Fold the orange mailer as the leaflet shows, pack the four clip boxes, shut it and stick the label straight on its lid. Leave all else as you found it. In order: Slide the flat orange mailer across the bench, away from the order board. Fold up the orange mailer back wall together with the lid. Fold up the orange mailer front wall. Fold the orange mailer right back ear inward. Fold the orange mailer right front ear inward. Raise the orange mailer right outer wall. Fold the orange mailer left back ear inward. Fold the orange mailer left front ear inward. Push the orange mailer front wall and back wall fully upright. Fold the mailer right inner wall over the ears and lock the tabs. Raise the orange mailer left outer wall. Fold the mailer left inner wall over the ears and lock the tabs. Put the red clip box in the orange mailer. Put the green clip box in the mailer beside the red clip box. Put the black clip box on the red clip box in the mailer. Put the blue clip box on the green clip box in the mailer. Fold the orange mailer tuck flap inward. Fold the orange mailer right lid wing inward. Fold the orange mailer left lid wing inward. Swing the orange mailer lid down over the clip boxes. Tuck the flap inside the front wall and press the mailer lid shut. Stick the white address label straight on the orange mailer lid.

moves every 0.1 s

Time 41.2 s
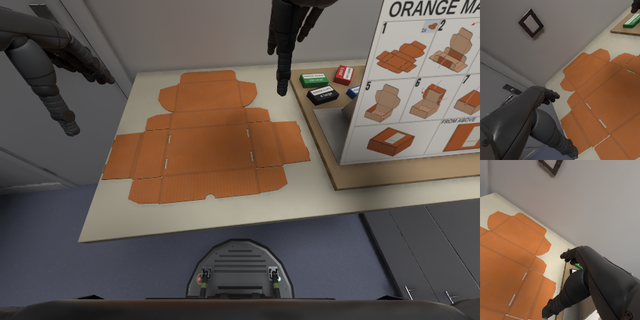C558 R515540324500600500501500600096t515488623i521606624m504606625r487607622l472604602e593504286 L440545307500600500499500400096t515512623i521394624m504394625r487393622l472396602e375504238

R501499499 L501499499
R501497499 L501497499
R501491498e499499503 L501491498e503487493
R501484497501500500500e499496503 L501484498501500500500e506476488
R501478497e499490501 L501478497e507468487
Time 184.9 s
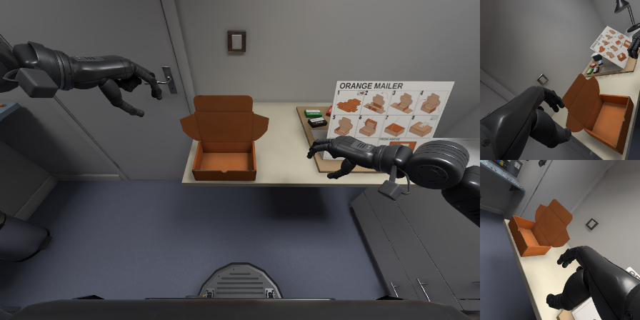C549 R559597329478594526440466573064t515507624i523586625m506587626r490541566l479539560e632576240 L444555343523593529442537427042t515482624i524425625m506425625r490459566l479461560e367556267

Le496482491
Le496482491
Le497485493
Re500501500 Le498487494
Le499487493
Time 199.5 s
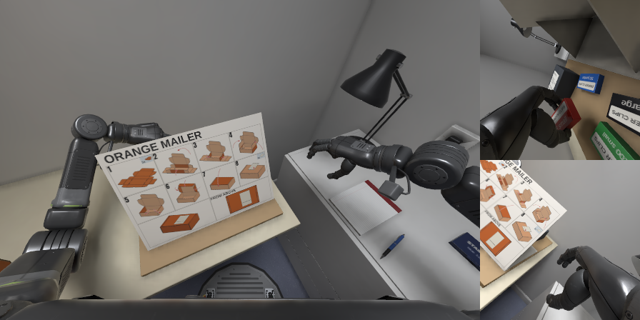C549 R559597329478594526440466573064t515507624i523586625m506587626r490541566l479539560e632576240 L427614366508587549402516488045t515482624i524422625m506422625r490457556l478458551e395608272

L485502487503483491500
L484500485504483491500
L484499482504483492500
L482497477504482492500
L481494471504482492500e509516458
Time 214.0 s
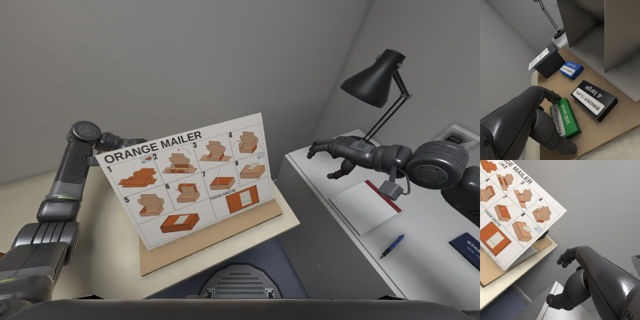C549 R559597329478594526440466573064t515507624i523586625m506587626r490541566l479539560e632576240 L410632359509599504408510462084t515505624i523406627m507407625r490459566l479461559e392602277

Lt500487501i500493498m500505500
Lt500492501m500505500
Lt500494501i500502500m500502500
Lt501489501i500512500m500505499r500500498l500500498
Lt501482501i500513500m500507499r500500497
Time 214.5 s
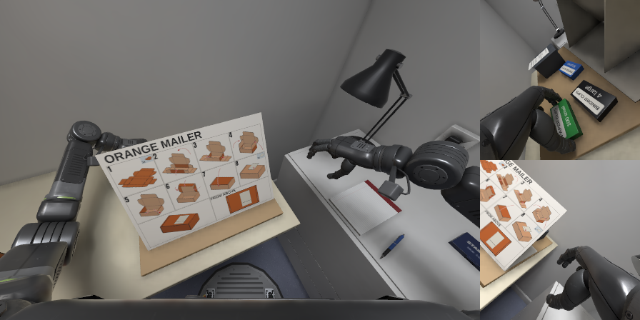C549 R559597329478594526440466573064t515507624i523586625m506587626r490541566l479539560e632576240 L410632359509600504408510462078t515502624i523408626m507410625r490459565l479461558e392602277

Lt501481501i500507500r500500497l501500497
Lt501481501m500507500r500500497
Lm500508500r500500497l501499498
Li500504500r500500497l500500498
Lr500500497l500500498
L501493500l500500498
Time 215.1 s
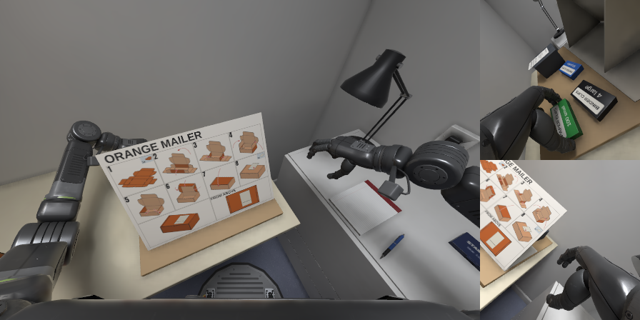C549 R559597329478594526440466573064t515507624i523586625m506587626r490541566l479539560e632576240 L410632359509600504408510462076t515501624i523410626m507411625r490460560l479460555e392602277

L501478500r500499497l500499498
L501464501
L501458501501500499500
L504466503504499497500t500483500i500505501r499499498l500499499
L509480507509496494500
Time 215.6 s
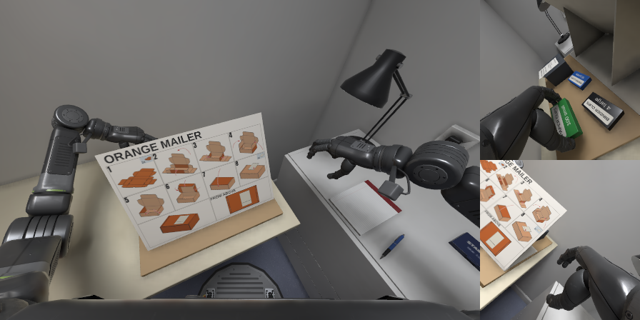C549 R559597329478594526440466573064t515507624i523586625m506587626r490541566l479539560e632576240 L411617359511599506408513462076t515500624i524409626m507410626r490458557l479459552e390598279

L513494511513495492500
L515502513514494490500
L515506509514492490500
L513506501514490491500
L508502485511488492500
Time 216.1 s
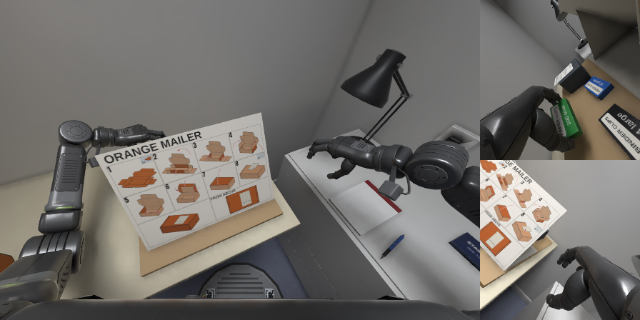C549 R559597329478594526440466573064t515507624i523586625m506587626r490541566l479539560e632576240 L419617365523593529417535457076t515499624i524409626m507409626r490458556l478458551e395609271

L501498466507486493500e507528449
L495496452504485494500e505524440
L492495446500486496500e504517439
L490493446498487497500
L489493447497488497500
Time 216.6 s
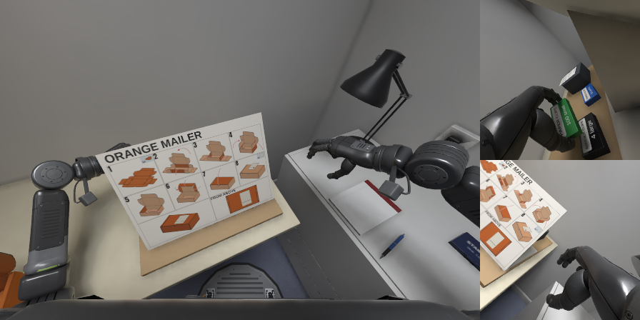C549 R559597329478594526440466573064t515507624i523586625m506587626r490541566l479539560e632576241 L417615345523587543433547442076t515499624i524409626m507409626r490458556l478458551e398619242

L488493447496489497500
L488493448495490497500
L488493448495491496500e514499454
L487493448494491496500e518498456
L487493448494491496500e519496457
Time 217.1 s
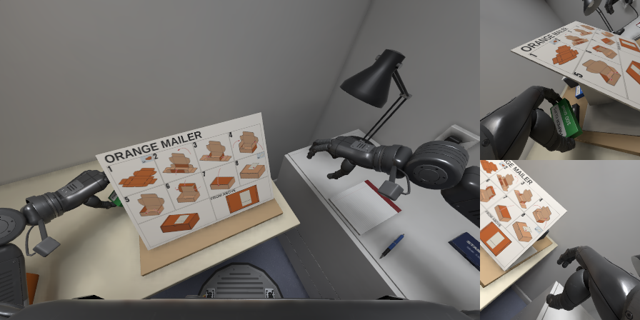C549 R559597329478594526440466573064t515507624i523586625m506587626r490541566l479539560e632576241 L410611314520589542451546426076t515499624i524409626m507409626r490458556l478458551e404619216

L486493448494491497500e520493458
L486493448494491496500e522492459
L486493449494491496500e523490462
L485493449495490495500
L484493448495490495500
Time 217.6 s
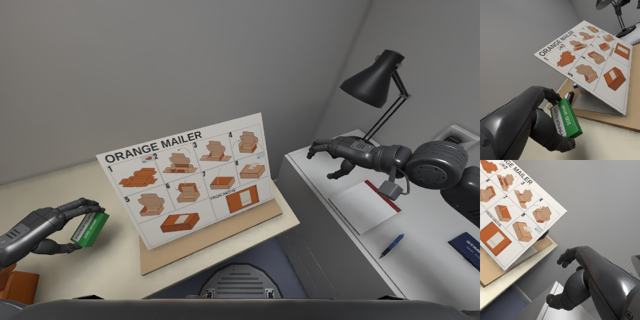C549 R559597329478594526440466573064t515507624i523586625m506587626r490541566l479539560e632577241 L403608289518591537466541416076t515499624i524409626m507409626r490458556l478458551e416615194

L484494448495490495500
L483494449494490495500
L481494449495489495500
L480495450495489495500
L478496450495489495500
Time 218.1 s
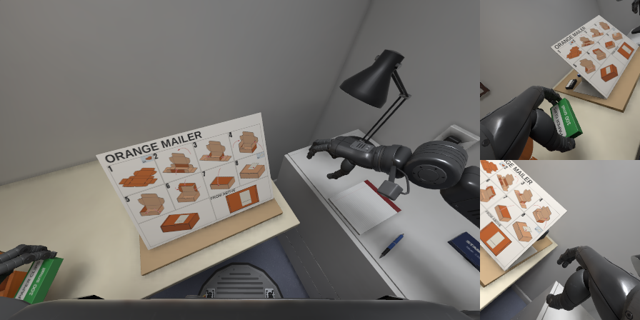C549 R559597329478594526440466573064t515507624i523586625m506587626r490541566l479539560e632577241 L393604259518593533489535407076t515499624i524409626m507409626r490458556l478458551e429606180

L476496451495488495500t499484500i499506500m500510499r500499500l500500499e516488485
L473497453495486496500e510498496
L470499455495485497500e505499498
L465503464494484498500e498494496
L460507477492484501500e490495497
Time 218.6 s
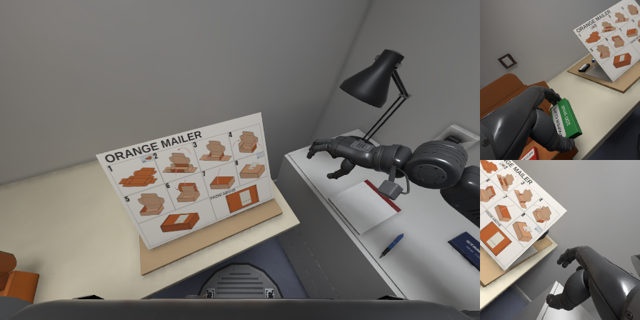C549 R559597330478594526440466573064t515507624i523586625m506587626r490541566l479539560e632577242 L380602237516594530513528405076t514500624i523409626m507409626r490457556l478458551e434602175

L457512496491485504500e480507509
L455516513490486506500e474512516
L455518525489487507500e472509516
L455519529489488508500
L465515524491491507500
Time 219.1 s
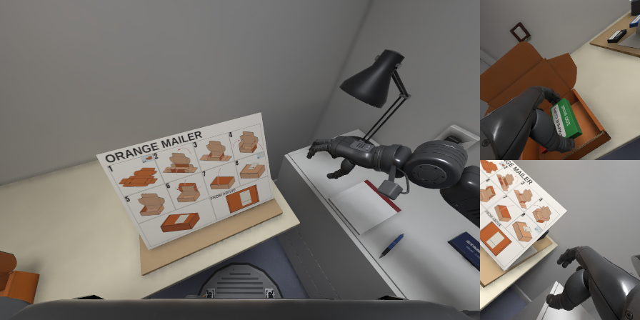C549 R559597330478594526440466573064t515507624i523586625m506587626r490541566l479539560e632577241 L355611240500599514537513408076t514500624i523409626m507409626r490457556l478459551e421605181

L483507513
L496502505
hold
Lt501484501
hold
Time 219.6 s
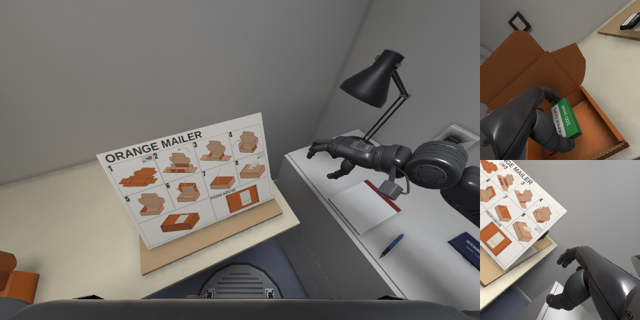C549 R559597329478594526440466573064t515507624i523586625m506587626r490541566l479539560e632577242 L351613242496599510540510409076t514500624i523409626m507409626r490457556l478459551e418605183

hold
L500500503
hold
hold
hold
L502512502500498500500
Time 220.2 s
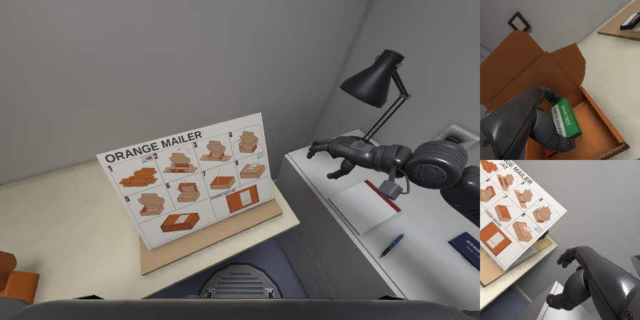C549 R559597329478594526440466573064t515507624i523586625m506587626r490541566l479539560e632577241 L351613243496599510540510409076t515500624i523409626m507409626r490457556l478459551e418605183

L504525503500497500500
L504531503500497500500
L502531502
L501530501
L500528501
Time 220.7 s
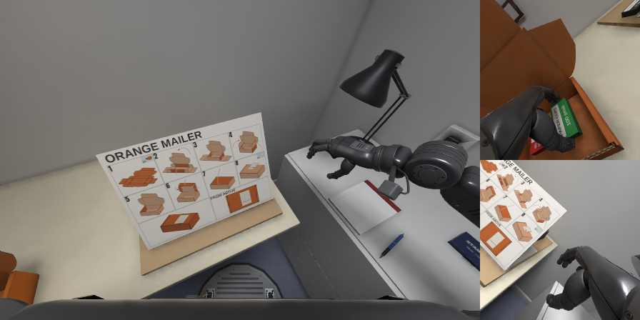C549 R559597329478594526440466573064t515507624i523586625m506587626r490541566l479539560e632577241 L352628244496599510543510411076t515500624i523409626m507409626r490457556l478459551e426611186

L500523501
L500516500
L500508501
hold
hold
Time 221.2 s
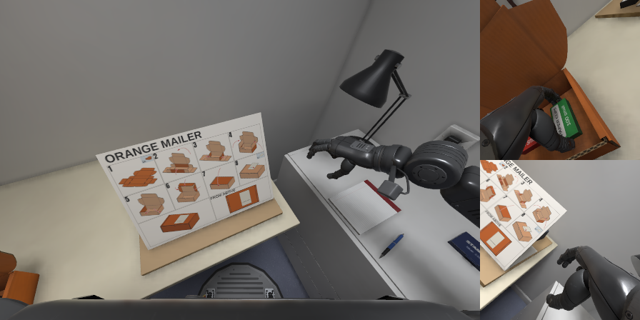C549 R559597329478594526440466573064t515507624i523586625m506587626r490541566l479539560e632577241 L352635244496599509543510410076t514500624i523409626m507410626r490457556l478459551e428613187

hold
L499500501
hold
hold
hold
L500500501500500500500
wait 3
Lt501489500i500504500m499507499
Lt500497500i500501500m500502500
Lt500501500i500499500m500499500
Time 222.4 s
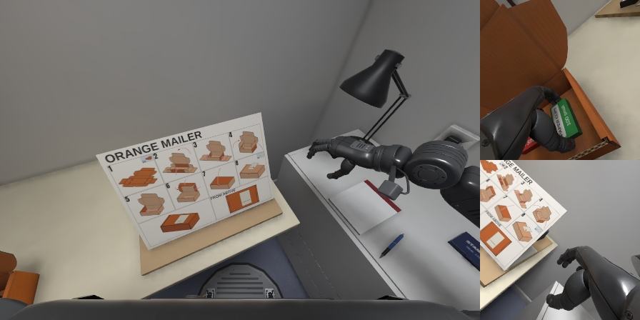C549 R559597329478594526440466573064t515507624i523586625m506587626r490541566l479539560e632577241 L352635244496600509543510410076t515500624i523409626m506410625r490457556l478459551e428613187

Lt500501500i500498500m500498500
Lt500502500i500498500m500498500
Lt500502500i500497500m500498500
Lt500506500i500494500m500493500r500501502l500501501
Lt500506500m500493500l501501503
